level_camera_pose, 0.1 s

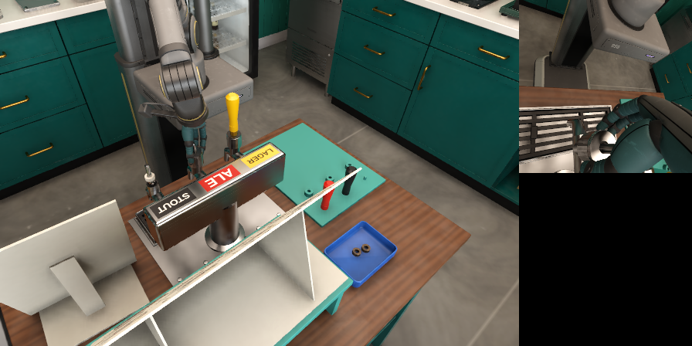R -137 543 601, -5 95 -31, 16 31 94, 37, tips 13 14 105, 20 64 106, 5 63 106. Base. Camera 747, 1 71 71, 100 -2 0
R466636400495595469516531594037t500500500i500500500m500500500 B500500500

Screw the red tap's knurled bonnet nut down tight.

R466636400490595470531531590019t500501500i500494500m500494500
